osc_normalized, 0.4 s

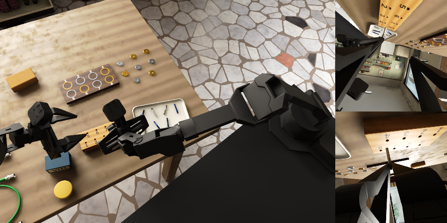R 419 48 79, 76 0 -65, 1 100 0, 4. L 458 134 119, -10 -88 -47, 99 -12 1, 66. Camera 68 186 826, 33 -36 -87, -63 -77 8

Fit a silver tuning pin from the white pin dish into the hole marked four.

[-0.014, 0.030, -0.044, 0.008, 0.043, -0.030, 1.00, 0.000, 0.000, 0.000, 0.000, 0.000, 0.000, -1.00]
